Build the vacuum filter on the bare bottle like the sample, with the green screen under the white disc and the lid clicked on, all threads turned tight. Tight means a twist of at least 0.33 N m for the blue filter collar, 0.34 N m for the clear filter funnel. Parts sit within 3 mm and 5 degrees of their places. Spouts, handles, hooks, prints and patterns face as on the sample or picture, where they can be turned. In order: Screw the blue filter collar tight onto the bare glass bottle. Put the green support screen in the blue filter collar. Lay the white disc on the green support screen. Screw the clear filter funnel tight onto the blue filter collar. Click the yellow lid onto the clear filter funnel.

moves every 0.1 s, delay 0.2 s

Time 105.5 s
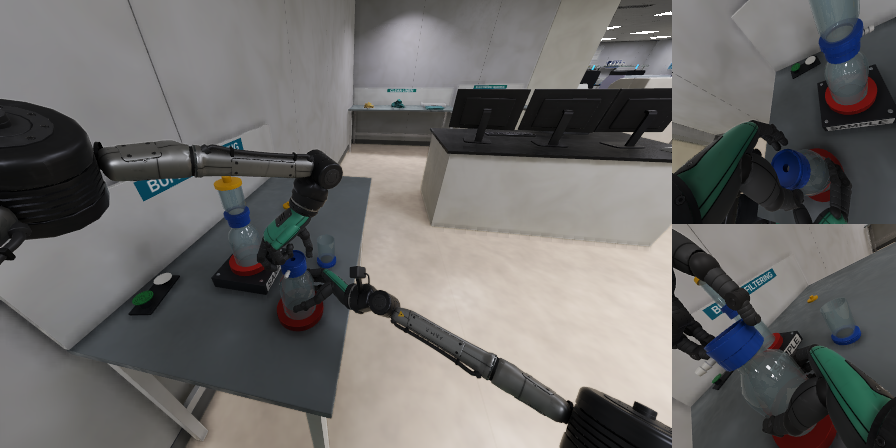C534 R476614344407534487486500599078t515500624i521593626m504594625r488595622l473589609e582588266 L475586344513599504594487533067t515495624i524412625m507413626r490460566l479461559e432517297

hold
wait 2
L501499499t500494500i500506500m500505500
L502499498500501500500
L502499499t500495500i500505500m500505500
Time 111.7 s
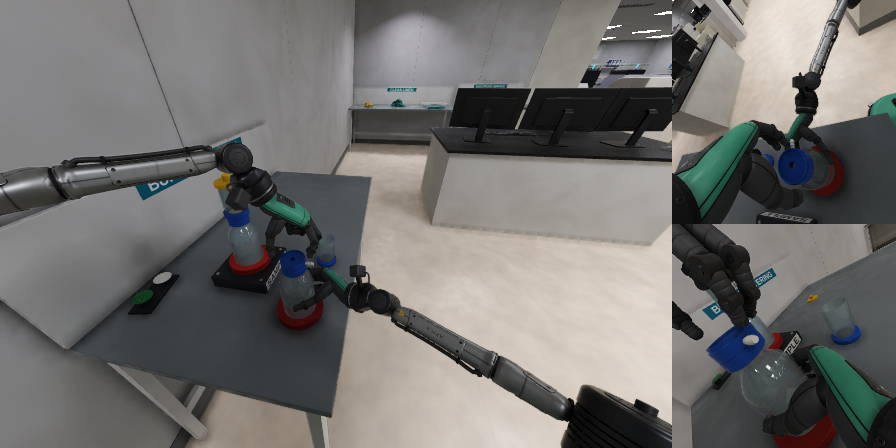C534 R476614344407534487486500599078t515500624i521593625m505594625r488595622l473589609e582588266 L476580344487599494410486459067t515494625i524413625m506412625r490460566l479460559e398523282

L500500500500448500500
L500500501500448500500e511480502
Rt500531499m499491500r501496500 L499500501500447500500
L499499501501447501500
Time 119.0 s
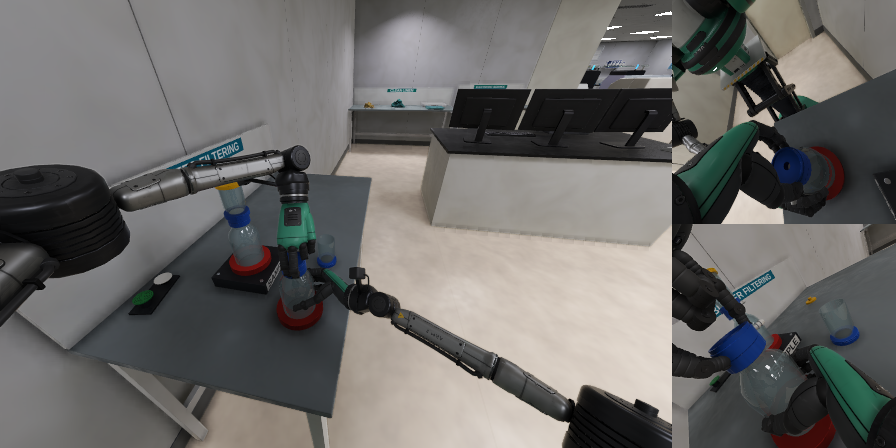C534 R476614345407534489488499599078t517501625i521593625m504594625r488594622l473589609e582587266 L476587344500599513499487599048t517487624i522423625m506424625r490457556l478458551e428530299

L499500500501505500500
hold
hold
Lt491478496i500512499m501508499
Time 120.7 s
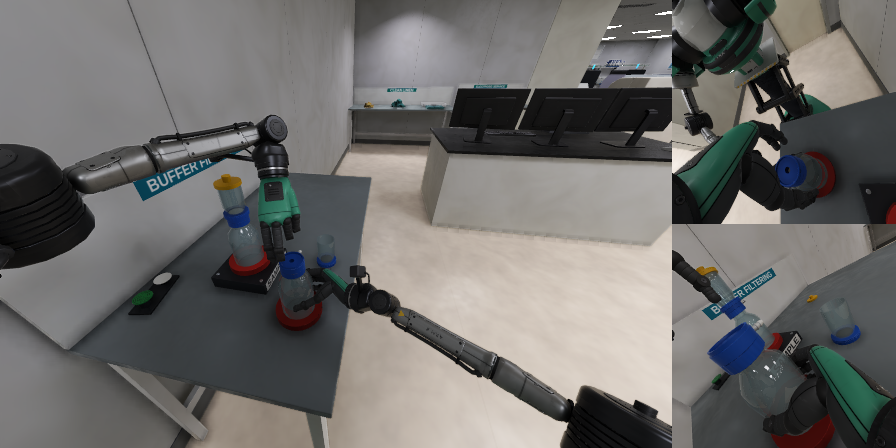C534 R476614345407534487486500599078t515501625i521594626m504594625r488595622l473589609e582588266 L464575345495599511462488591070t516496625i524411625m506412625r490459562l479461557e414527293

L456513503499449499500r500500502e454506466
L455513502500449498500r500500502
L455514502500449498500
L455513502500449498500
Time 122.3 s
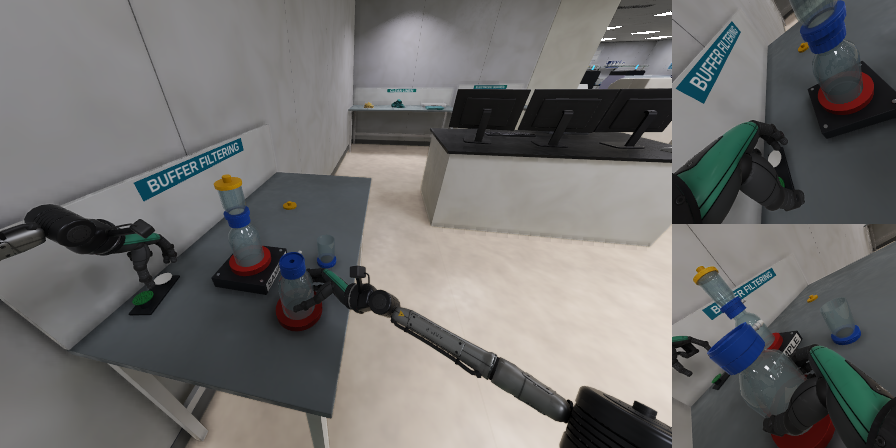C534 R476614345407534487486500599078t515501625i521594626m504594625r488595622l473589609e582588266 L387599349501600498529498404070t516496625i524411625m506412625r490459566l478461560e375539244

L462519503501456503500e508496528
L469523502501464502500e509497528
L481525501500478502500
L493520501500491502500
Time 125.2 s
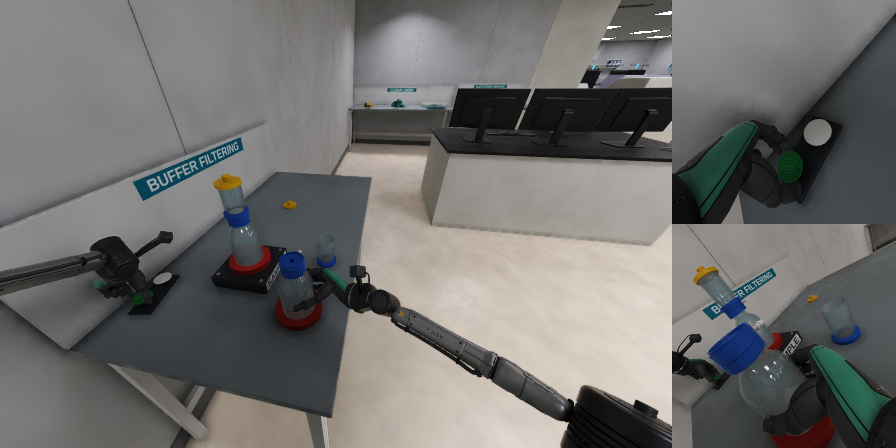C534 R476614344407534487486500599078t515501625i521593626m504594625r487594622l473589609e582588266 L366622349499600500589501455047t515484625i524422625m506422625r490460566l478461560e380540259

Lt500499500i500502500m500501500
Li500501500
Lr500500499l501500499
Lt500498500
Li500502500m500501500
Lr500500499
hold
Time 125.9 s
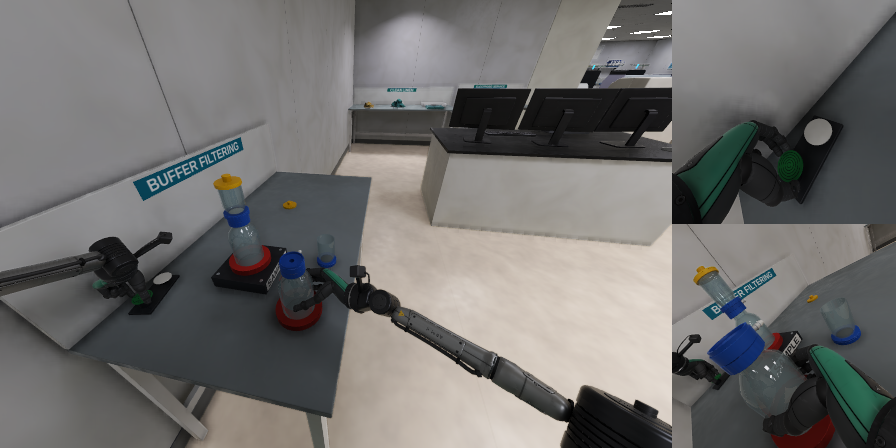C534 R476614344407534487486500599078t515501625i521593626m504594625r487594622l473589609e582588266 L366622349499600500589501455043t515483625i524425626m506425625r490460564l479461559e380540259

hold
L501498500
L501489500
L504479500500499500500
L515470499500500500500
L528466498500502500500
L541469498500503500500
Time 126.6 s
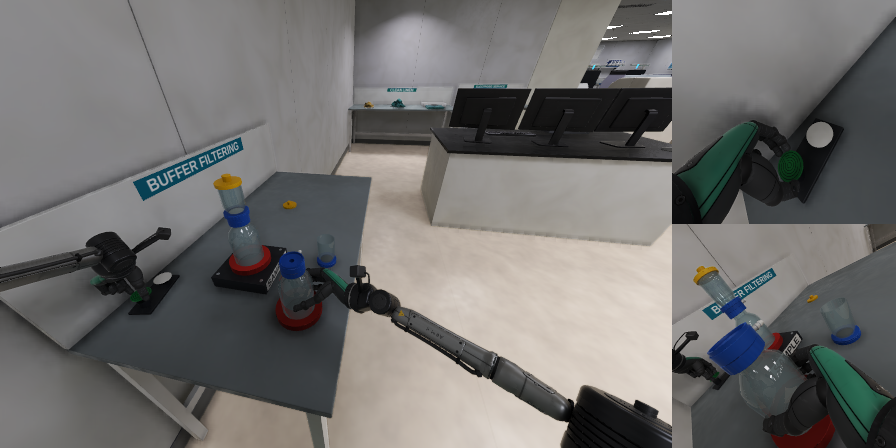C534 R476614344407534487486500599078t515501625i521593626m504594625r487594622l473589609e582588266 L368616349499600500590501456043t515482625i524425626m506425625r490460564l479461559e379539257

L549475498499504500500e502493505
L553479498499505499500e504491509
L554480497499505499500
L554480497500504500500
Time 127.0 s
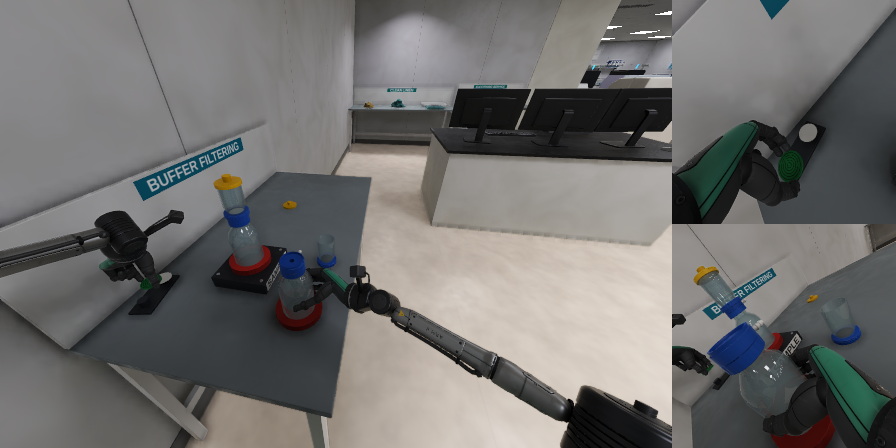C534 R476614345407534487486500599078t515501625i521593626m504594625r487594622l473589609e582588266 L386604348499600500587501451042t515482625i524425626m506425625r490460564l479461559e379536258

L554479497500504500500
L554480497499504500500
Rt501529498i499483500r501496500 L553480497499505500500e514489523
L553479498500505499500e516488523
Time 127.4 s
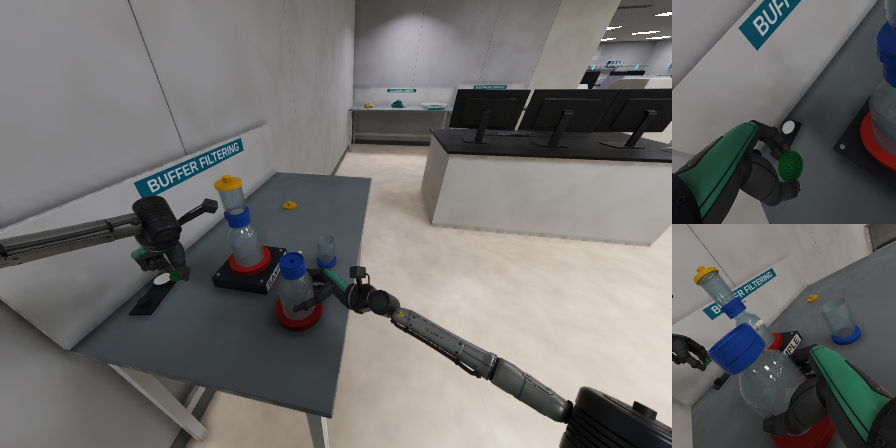C534 R476614345407534487486500599078t515501625i521593626m504594625r487594622l473589609e581588266 L409596347499600501584501446042t515482625i524425626m506425625r490460564l479461559e383534265

L553478498500504499500e519486524
L553479497500504500500
L553479497500505500500
L553481497499505499500
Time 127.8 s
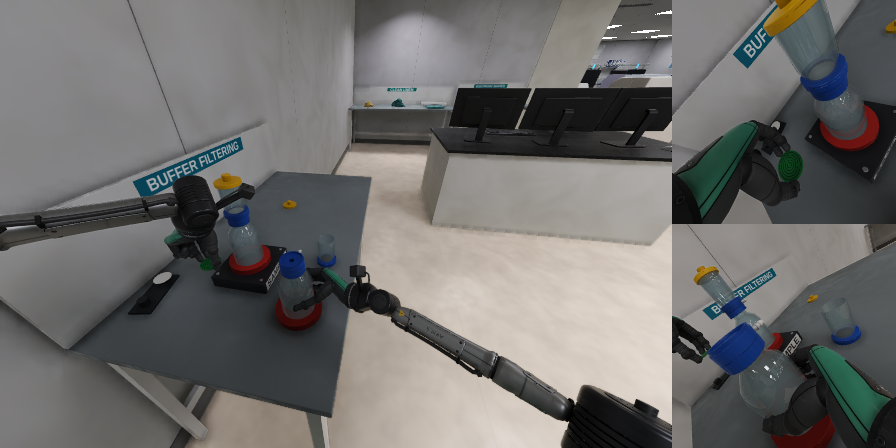C534 R476614345407534487486500599078t515501624i521593625m504594625r488594622l473589609e581588265 L432587346499600501580501440042t515482625i524425626m506425625r490460564l479461559e391528275

L553480498499504499500t501499500e529487525
L553479498500504500500e533485524
L553479498500504500500e534486522
L550487497500504500500e534491520
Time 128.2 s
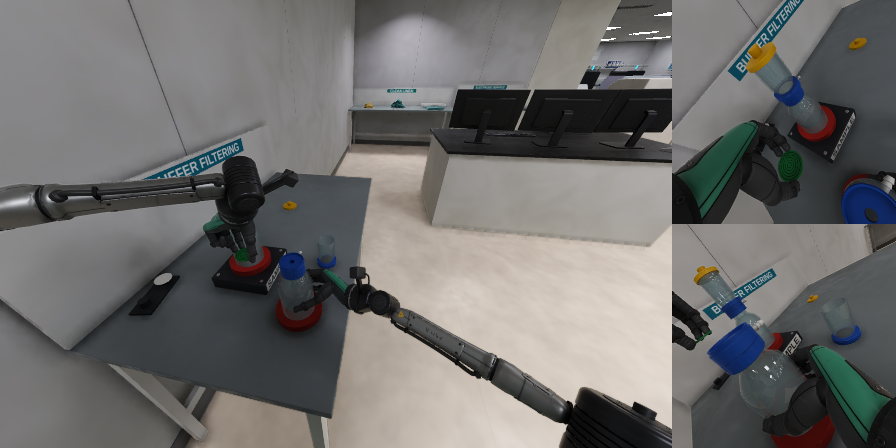C534 R476614344407534487486500599078t515501624i521593625m504594625r488594622l473589609e582588266 L454578345499600500576500435043t515483625i524425626m506425625r490460564l479461559e403523286

L543496497500504500500e531496517
L527508499e520501511
L512515500
L503512500500501499500
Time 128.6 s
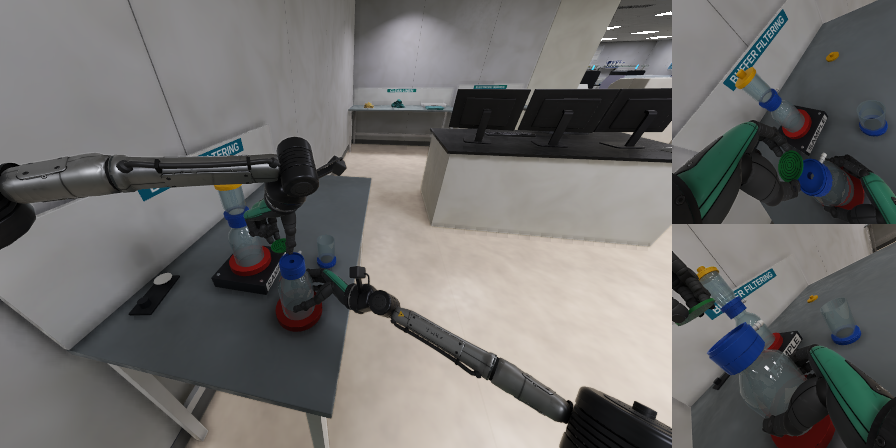C534 R476614344407534487486500599078t515501624i521593625m504594625r488594622l473589609e582588266 L474574344499600500572501431043t516483625i524425626m506425625r490460564l479461559e416521293

hold
hold
hold
hold
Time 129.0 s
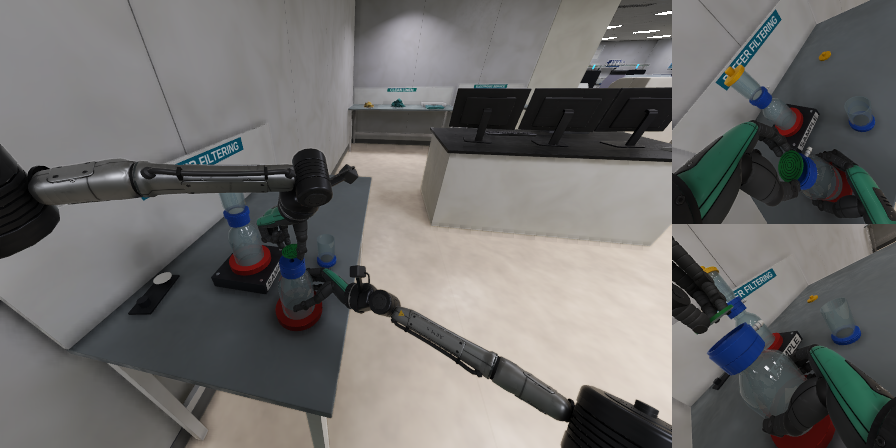C534 R476614344407534487486500599078t515501624i521593625m504594625r488594622l473589609e582588266 L476578344500600500572500430043t516483625i524425626m506425625r490460564l479461559e416522293

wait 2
L497504499
L496509498t500498499
L497510498
L499507498
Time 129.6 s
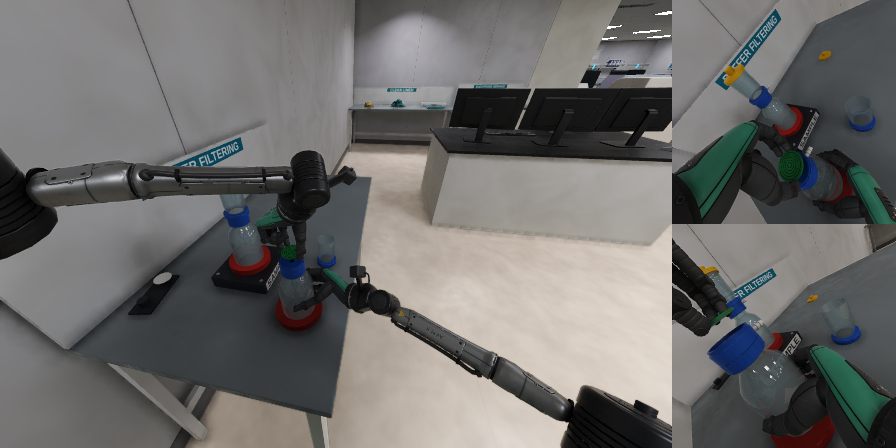C534 R476614344407534487486500599078t515501624i521593625m504594625r488594622l473589609e582588266 L475580344500600500572500430043t516483625i524425626m506425625r490460564l479461559e415523293

L499503499
L500501500t500499500
hold
hold
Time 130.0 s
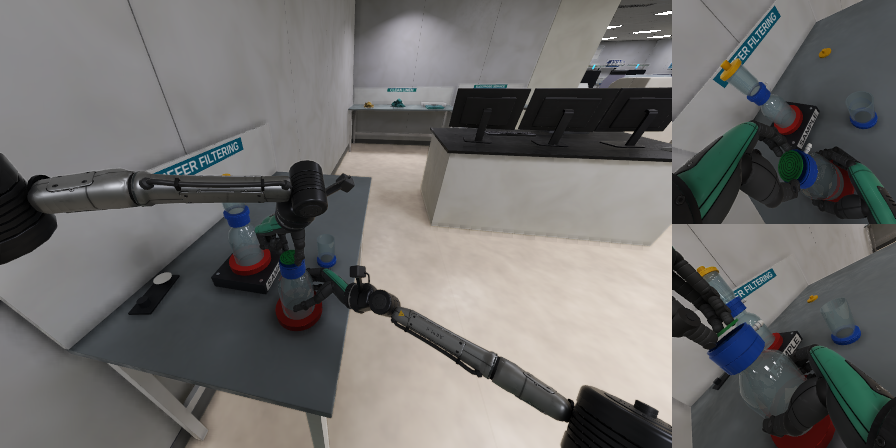C534 R476614344407534487486500599078t515501624i521593625m504594625r488594622l473589609e582588266 L475582343500600500572500430042t515482624i524425626m506425625r490460564l479461559e415523293

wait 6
L500500500500499500500t500499500i500501500
Lt500499500i500501500
L501499500500499500500t500501500i500499500m500499500
Lt500502500i500498500m500498500
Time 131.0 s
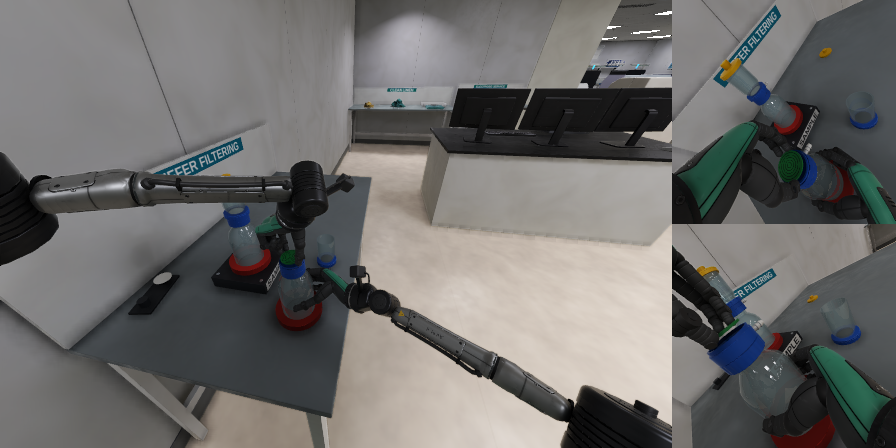C534 R476614344407534487486500599078t515501624i521593625m504594625r488594622l473589609e582588266 L475582343500600500572500431043t515483624i524425626m506425625r490460564l479461559e415524293

L500494500t500503500i500497500m500497500
L500489500500501500500t500506500i500493500m500494500r500500501
L500491500m500494500l500500501
hold
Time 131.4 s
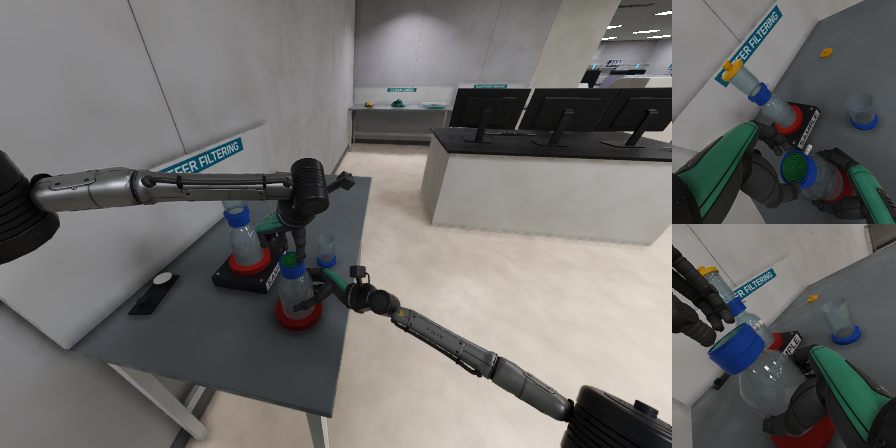C534 R476614344407534487486500599078t515501624i521593625m504594625r488594622l473589609e582588266 L475579344500600500572500431050t515486624i524421626m506422625r490460565l479461559e415523293

Lr500500501
hold
L498498499
L491488499
L481481499500499500500
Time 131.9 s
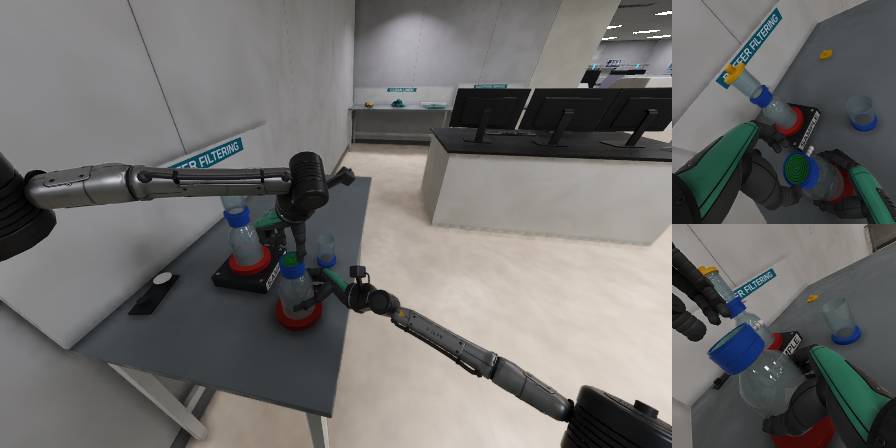C534 R476614344407534487486500599078t515501624i521593625m504594625r488594622l473589609e582588266 L474578343500600500572500431057t515489624i524417626m506417625r490460566l479461559e415522293

L466490498500497500500e475496485
L454505497500496500500e467503480
L449513497500496500500e465509477
L449516497500496500500e466512475
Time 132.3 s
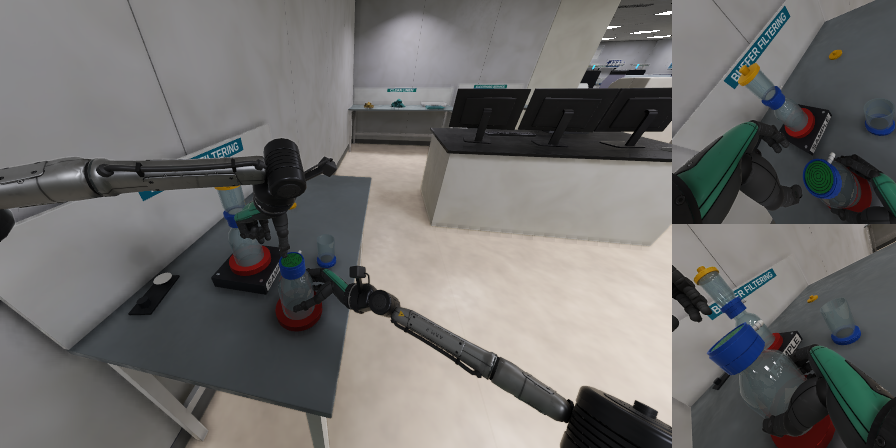C534 R476614345407534487486500599078t515501624i521593625m504594625r488594622l473589609e581588266 L461575343500600500574501433057t515489624i524417626m506417625r490460566l479461559e405522287

L449516498500495500500e469512474
L449516499500495500500e472512473
L449516501500496501500e476512474
Rm500491500r500496500 L449516503500496501500e479511475
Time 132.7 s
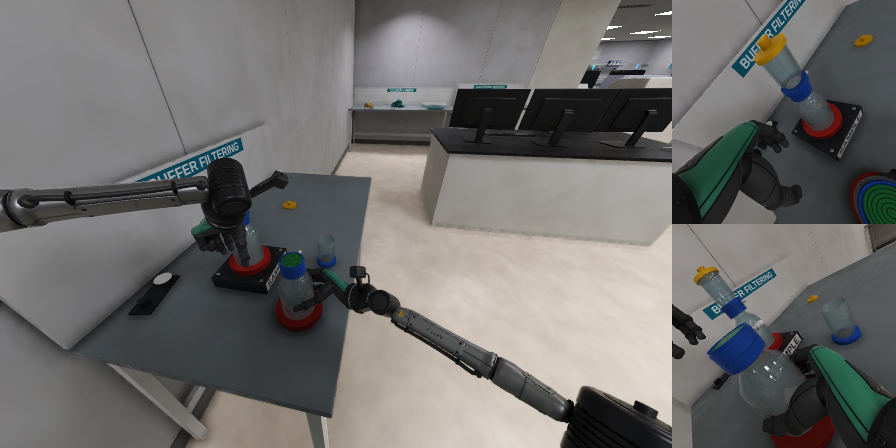C534 R476614344407534487486500599078t515501624i521593625m504594625r488594622l473589609e582588266 L439582342500600500579500438057t515489624i524417626m506417625r490460566l479461559e391527275

L449516506500495500500
L450515509500495500500
L451515513500496500500
L452516515500496501500
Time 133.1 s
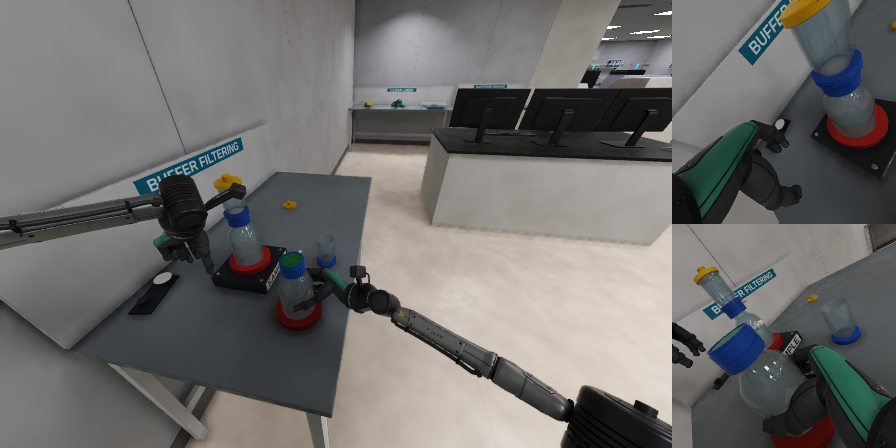C534 R476614344407534487486500599078t515501624i521593625m504594625r488594621l473589609e582588266 L417589344500600500583500444057t515489624i524417626m506417625r490460566l479461559e383532265

L452516518500495501500
L453515521501495500500e500502500
L454515522501496500500e503500506
L455515523501496501500
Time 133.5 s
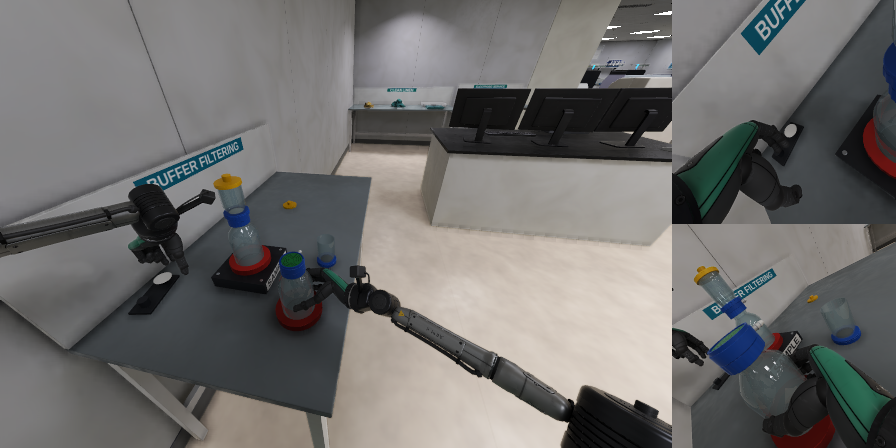C534 R476614344407534487486500599078t515500624i521593625m504594625r488594621l473589609e582588266 L397596352500600500586500449057t515489624i524417626m506417625r490460566l479461559e382534263

L456515524501496501500
L457516524501496500500
L463520521501496500500
L472525516501497501500
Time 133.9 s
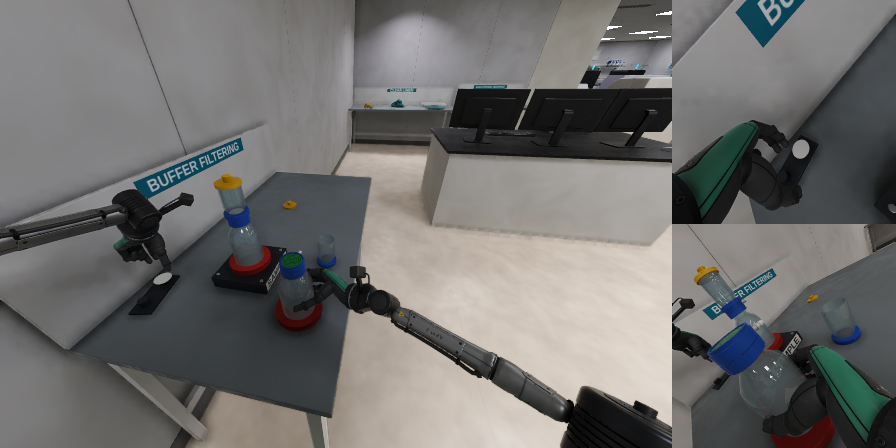C534 R476614344407534487486500599078t515500624i521593625m504594625r488594621l473589609e582588266 L377603362500600500589500454057t515489624i524417626m506417625r490460566l479461559e385536268

L485524510
L495520505500499500500
L500511502
hold
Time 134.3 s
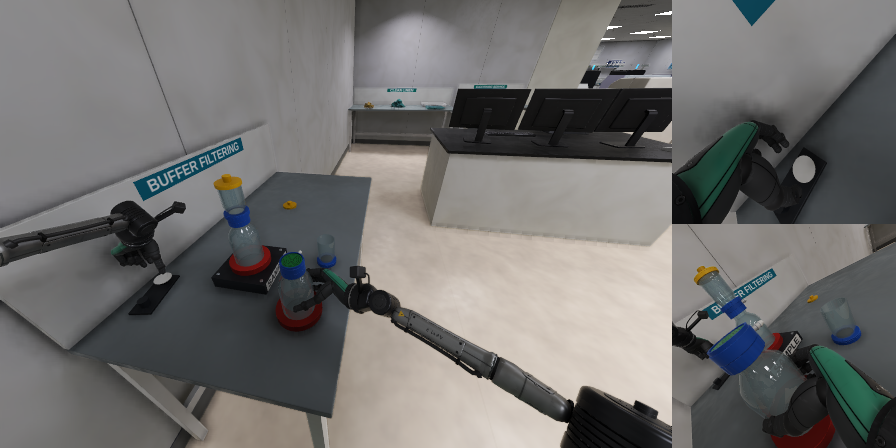C534 R476614344407534487486500599078t515500624i521593625m504594625r488594621l473589609e582588266 L369613366500600499590500457057t515489624i524417626m506417625r490460566l479461560e389540273

L501500500
hold
hold
hold
hold
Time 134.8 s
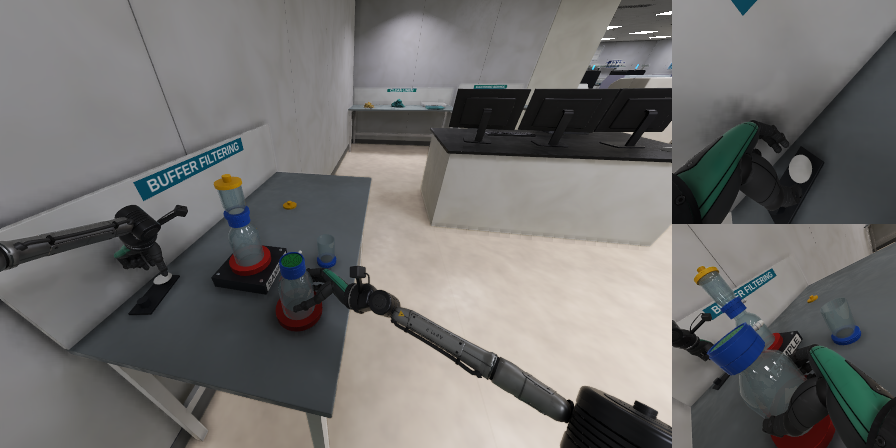C534 R476614344407534487486500599078t515500624i521593625m504594625r488594621l473589609e582588266 L369614366500600500590500457057t515489624i524417626m506417625r490460566l479461560e389540274

L499508500
L498517501e505503506
L499518501
L500513501
L500510500
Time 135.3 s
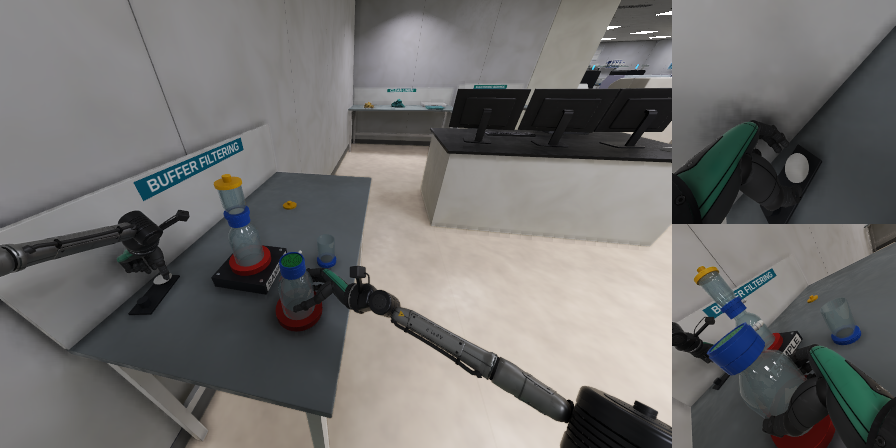C534 R476614344407534487486500599078t515500624i521593625m504593625r488594621l473589609e582588266 L369619367500600500590500457057t515489624i524417626m506417625r490460566l479461560e390541276

L500507500
L500503500
L500501500
Rm500492500r500495501
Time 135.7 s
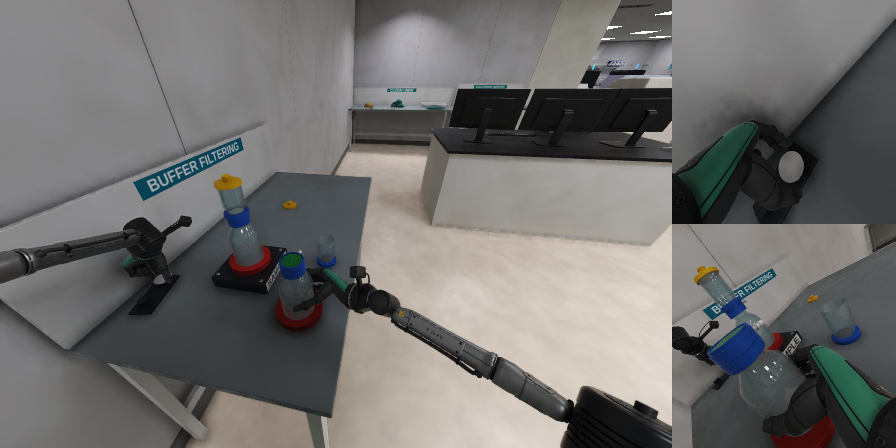C534 R476614344407534487486500599078t515500624i521593625m504594625r488594621l473589609e582588266 L369623367500600500590500457057t515489624i524417626m506417625r490460566l479461560e391542277

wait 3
Ri500484501r500497500
hold
hold
L500500500500501500500t500494500i500505499m500505500
hold
Li500505500m500505500
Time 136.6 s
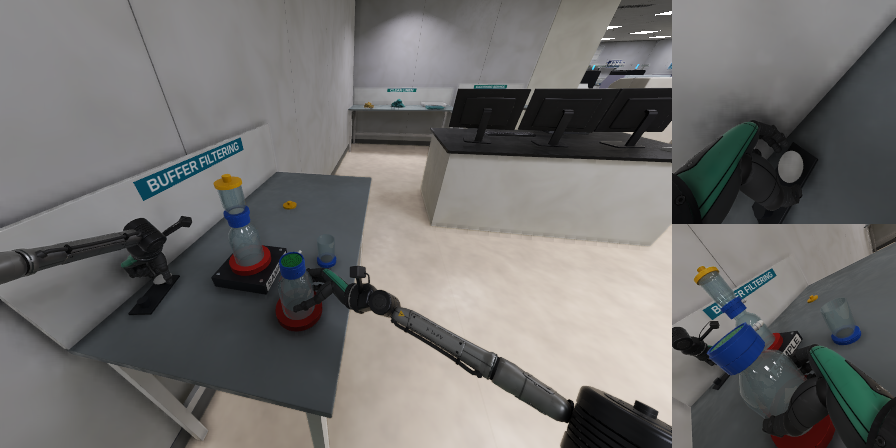C534 R476614344407534487486500599078t515501624i521593626m504594625r487594622l473589609e582588266 L368623367500600500590500457055t515488624i524418625m506419625r490460566l479461560e391543276

Lt500496500i500505500m500505500
Lt500499500i499500500m500501500
Lt500499500i499500500r500500499l500500499
Lt500501500m500500501r499500500l500499500
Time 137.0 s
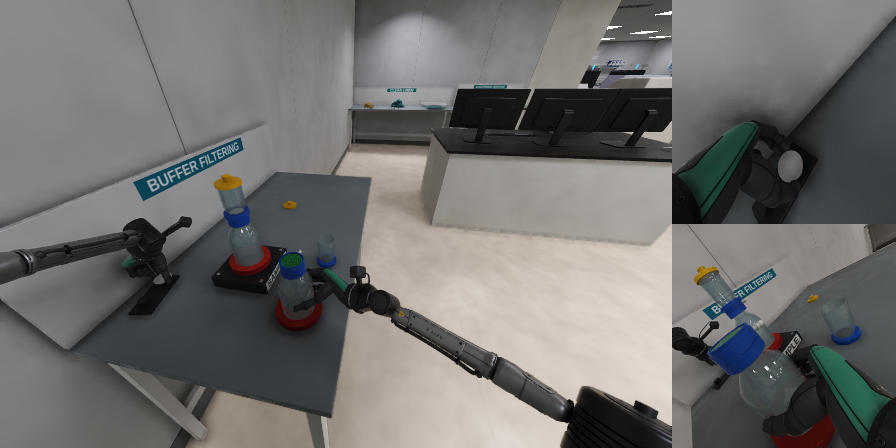C534 R476614344407534487486500599078t515501624i521593626m504594625r487594622l473589609e582588266 L368623367500600500590500457044t515483624i524423625m506424625r490460566l479461559e391543276

Lt499500500i500501500m500501500
Lr500500499l500500499
Lt500498500i501502500r501500500l500501500
Lt500499500i501500500m500501500
Lt500499500
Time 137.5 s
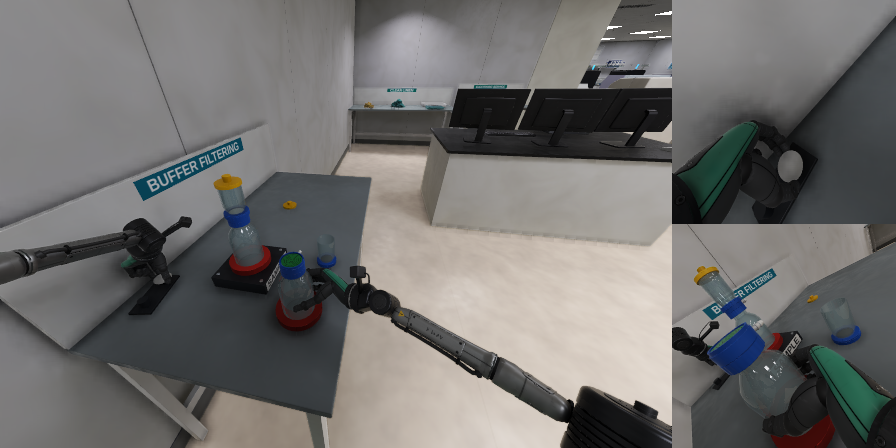C534 R476614344407534487486500599078t515501624i521593626m504594625r487594622l473589609e582588266 L368623367500600500590500457043t515483624i524424625m506425625r490460565l479461559e391543276

Lt500499500r499500499l500499499
L500498500m500501500
L501489500
L503479498t500499500
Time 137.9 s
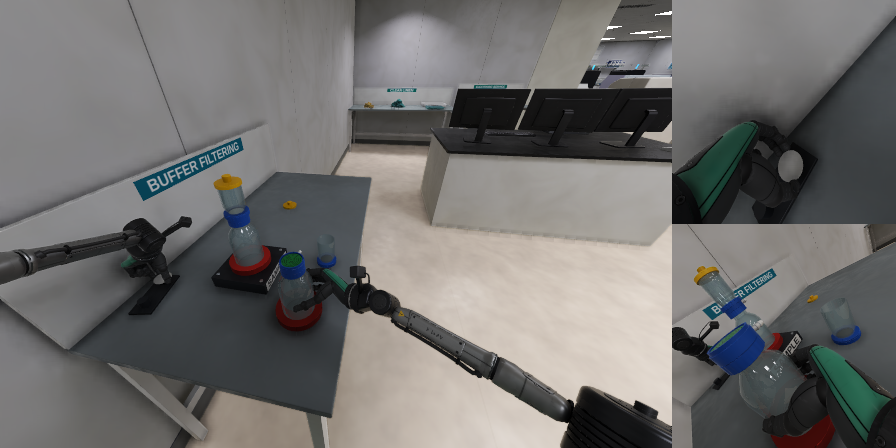C534 R476614344407534487486500599078t515501624i521593626m504594625r487594622l473589609e582588266 L368623367500600500590500457043t515482624i524424625m506425625r490460565l478461558e391542276

L513470492t500499500i499501500
L526466486500502500500i499502500r500500501l501501501
L538469481500503500500t500499500i500501500
L545475476500504500500i500501500e488490482
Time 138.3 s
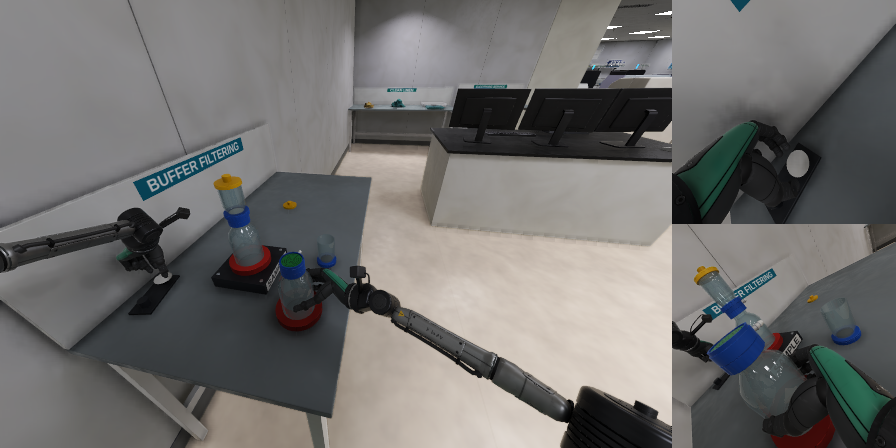C534 R476614344407534487486500599078t515501624i521593626m504594625r487594622l473589609e582588266 L374611364499600500590500456041t515481624i523425625m506426625r490460565l478461558e387538271

L548479474500505500500
L549480475499505500500
L550480476499504499500
L550480478499504499500
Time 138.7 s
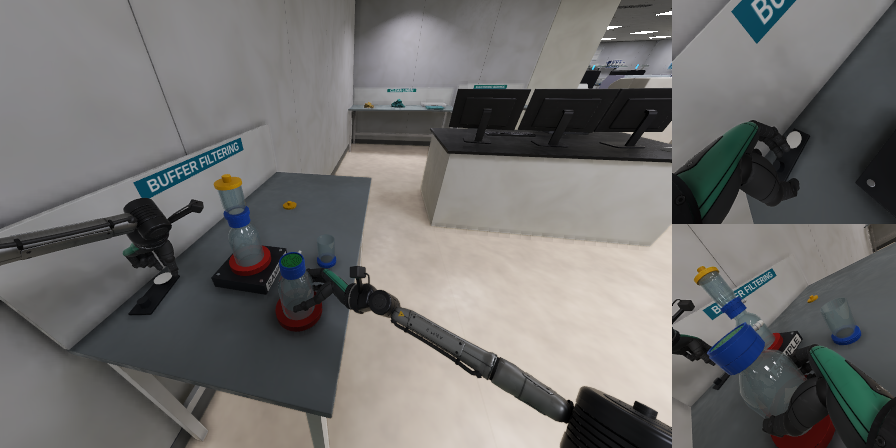C534 R476614345407534487486500599078t515501624i521593626m504594625r487594622l473589609e582588266 L394601354499600501586502450040t515481624i524425625m506426625r490460566l479461559e382535264

L551479481499505499500e503492505
L552479484499505500500e507490511
L553479487499504500500e511489517
L554479490499504500500e515488521
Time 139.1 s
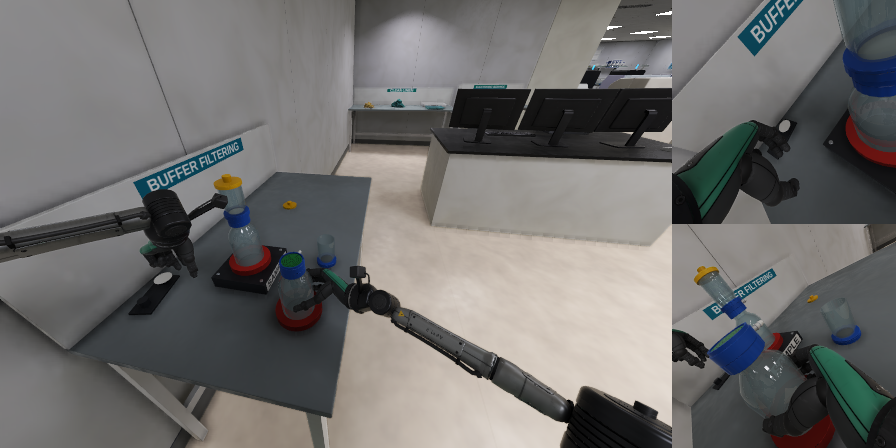C534 R476614344407534487486500599078t515501624i521593626m504594625r487594622l473589609e582588266 L415592345499600501583501444040t515481624i523425625m506426625r490460566l479461559e383533265

L555479493499505499500e519488525
Rt500530498r501496500 L555479496500505499500e524486527
L554480499500504500500
L554478502500504500500
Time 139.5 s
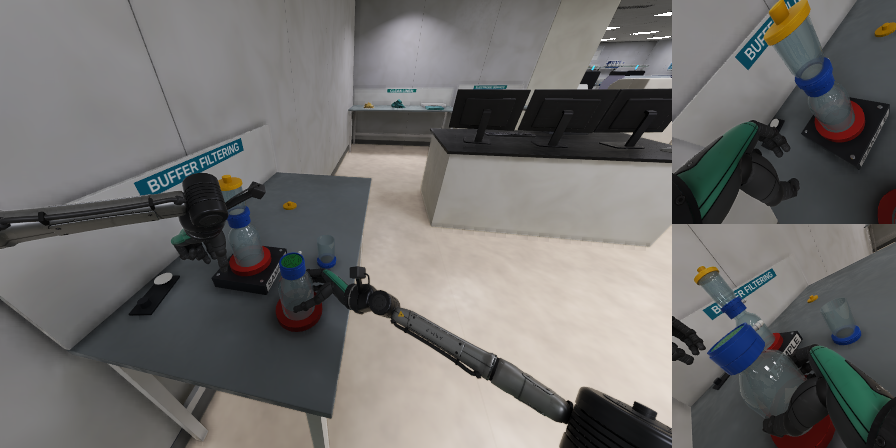C534 R476614345407534487486500599078t515501624i521593626m504594625r487594622l473589609e582588266 L438584342499600500579501439040t515481624i523425625m506426625r490460566l479461559e391527275

L554480502499505500500
L553481502499505499500e536488526
L550487502500504499500e537488521
L544495503501504500500
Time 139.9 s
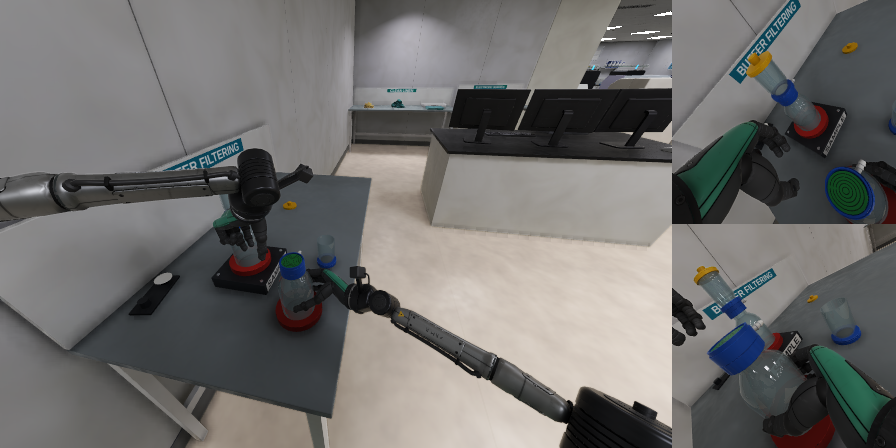C534 R476614345407534487486500599078t515501624i521593626m504594625r488594622l473589609e581588266 L461575343499600500575501434040t515481624i523425625m506426625r490460566l479461559e405522287

L528508502
L512515500
L502512500500500499500
L500504500
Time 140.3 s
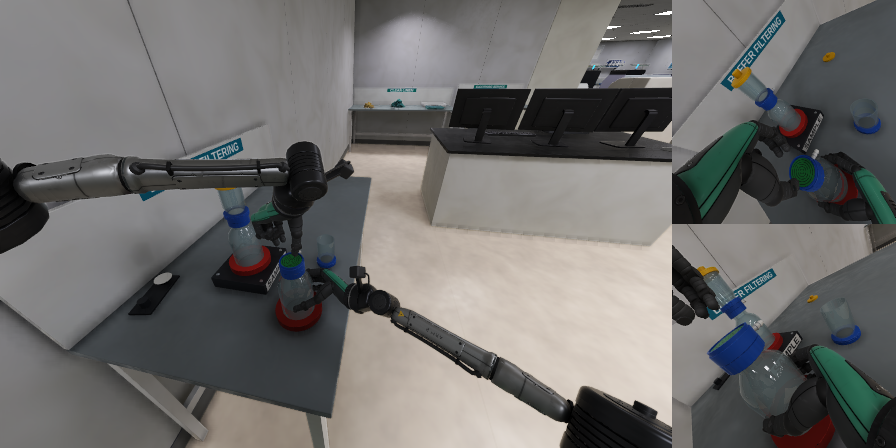C534 R476614344407534487486500599078t515501624i521593626m504594625r488594622l473589609e581588266 L474577344499600500573501431040t515481624i523425625m506426625r490460566l479461559e415522293

hold
hold
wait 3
L503490497505500501500
L505480494510500502500
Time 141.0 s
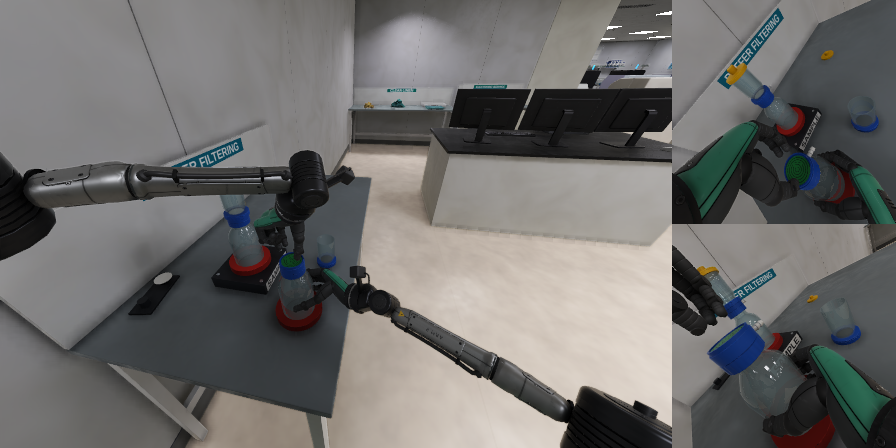C534 R476614345407534487486500599078t515501624i521593626m504594625r488594622l473589609e582588266 L475578344500600500572501431040t515481624i523425625m506426625r490460566l479461559e415522293

L506479494510500502500e501487497
L504484495508500501500e503486497
L502491497e502491498
Le501496499
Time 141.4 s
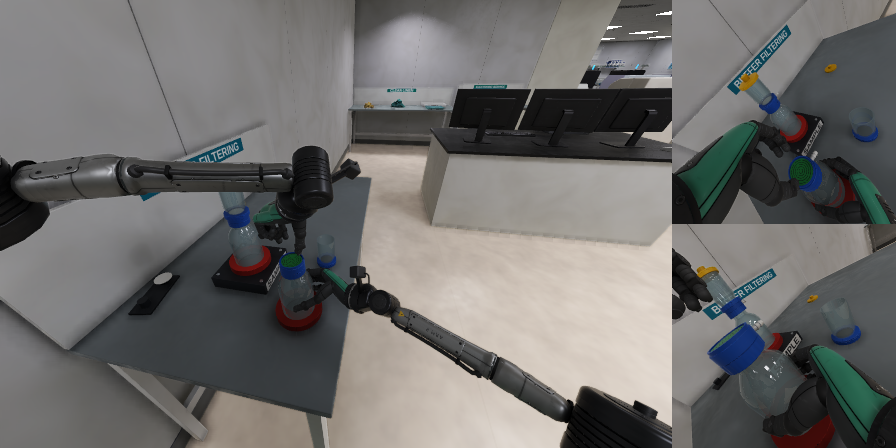C534 R476614345407534487486500599078t515501624i521593626m504594625r488594622l473589609e581588266 L476571342497599512572510432040t515481624i523425625m506426625r490460566l479461559e416518292

hold
hold
hold
L500500500
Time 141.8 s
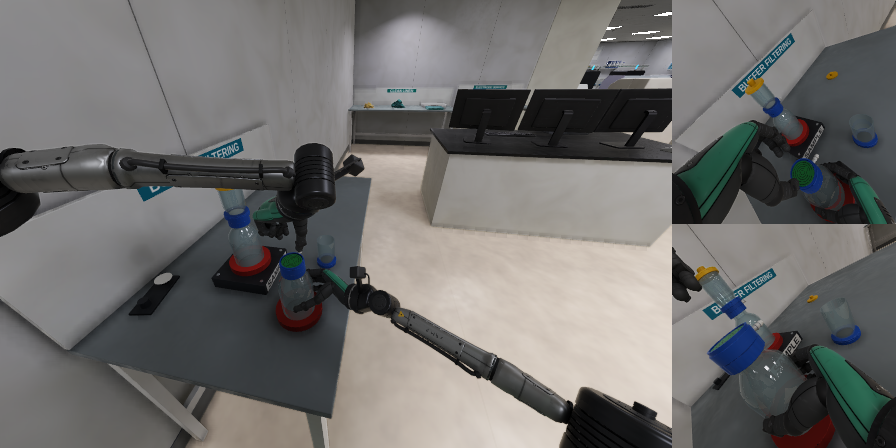C534 R476614345407534487486500599078t515501624i521593626m504594625r488594622l473589609e581588266 L477570342497599514572512432040t515481624i523425625m506426625r490460566l479461559e416517292

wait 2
L483505504t500506500i500494500m500494500
L466511508t500508500i500492500m500491500
L453516511
L448517512t500504500e465512479
L447518512e465511476
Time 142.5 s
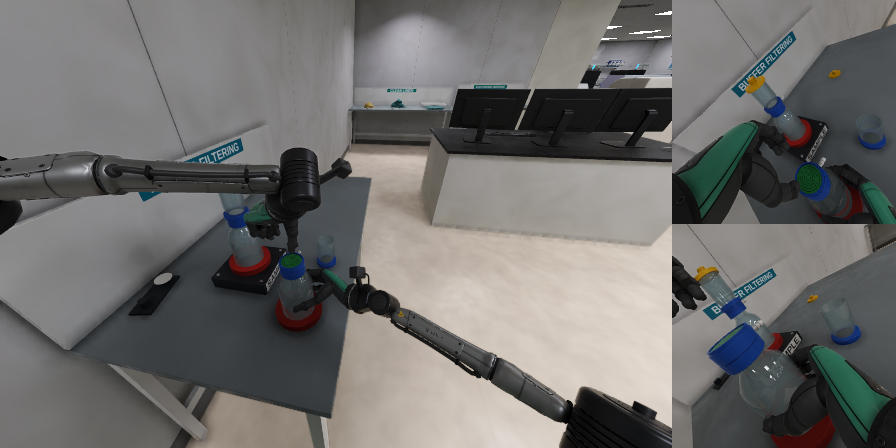C534 R476614345407534487486500599078t515501624i521593626m504594625r488594622l473589609e581588266 L467573344497599514572512432052t515487624i524419625m506419625r490460566l479461559e406520287

L447517512e469512475
L447518512e471513475
L447518512e475514475
L447517513e478513476
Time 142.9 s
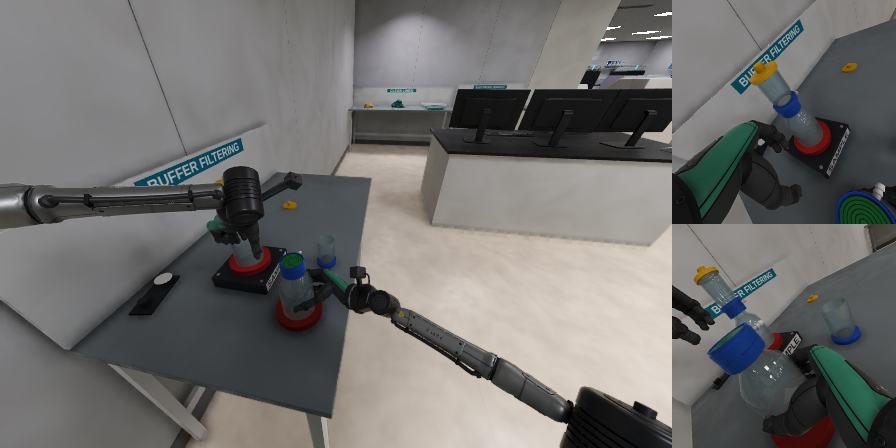C534 R476614345407534487486500599078t515501624i521593626m504594625r488594622l473589609e582588266 L444581350497599514572512432056t515489624i524418625m506417625r490460566l479461559e393525277

L447518513e481513477
L447518512e484512478
L447518512e487511481
L447517513e490509484
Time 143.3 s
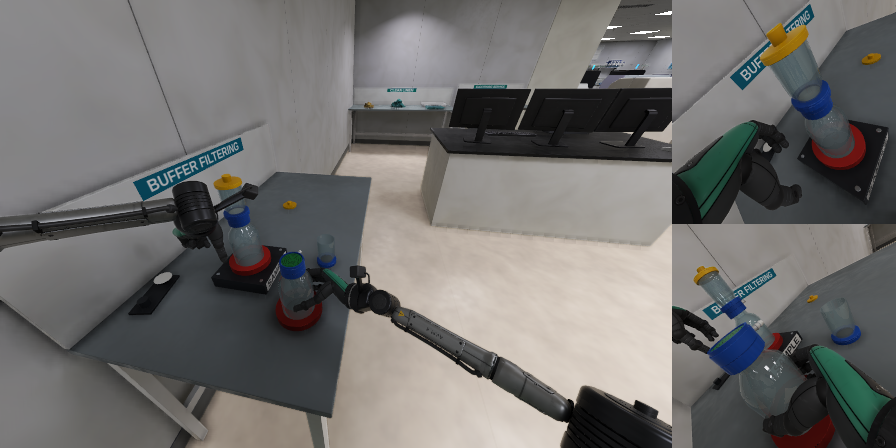C534 R476614344407534487486500599078t515501624i521593626m504594625r488594622l473589609e582588266 L422588355497599514572512432057t515489624i524418625m506417625r490460566l479461559e384530266

L447518513500499500500e493508488
L447517513499497500500e496506493
L447517513499496500500e499504499
L448518513498494500500
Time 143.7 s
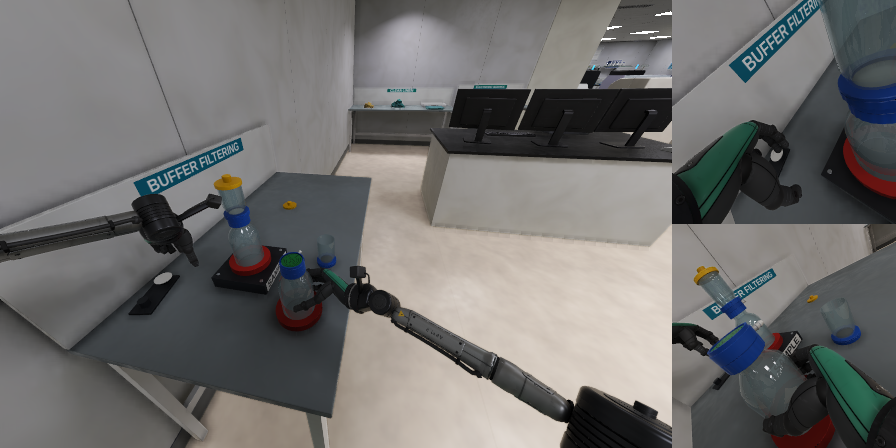C534 R476614345407534487486500599078t515501624i521593626m504594625r488594622l473589609e582588266 L399597361497599514573511433057t515489624i524418625m506417625r490460566l479461559e381534262

L449517513496490499500
L455521513493483498500
L464525511492479498500
L481525507494485498500
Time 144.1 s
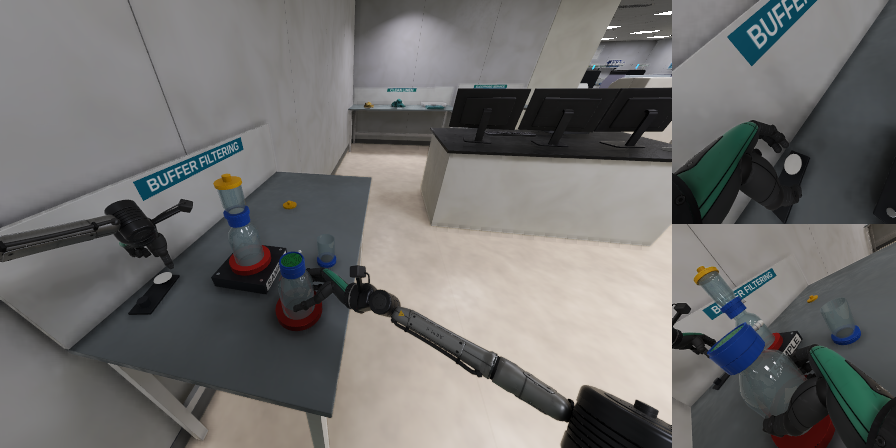C534 R476614344407534487486500599078t515501624i521593626m504594625r488594622l473589609e582588266 L376604366498600508581506441057t515489624i524418625m506417625r490460566l479461559e385535268

L494521503497493499500
L500512501
hold
hold
